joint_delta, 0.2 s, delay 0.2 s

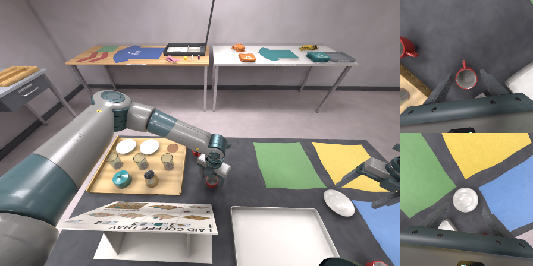R joints 78 103 -96 118 -97 73 -119, 335 -619 113, 0 0 -100, -70 -71 0, 100. L joints 85 4 -113 106 -103 69 -111, 454 -82 31, 0 0 -100, -60 -80 0, 86. Torso joints 804. Base. Camera 145 -17 681, 69 -3 -72, -5 -100 -1

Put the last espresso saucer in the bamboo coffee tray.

L500500500498502500498490 B500500500
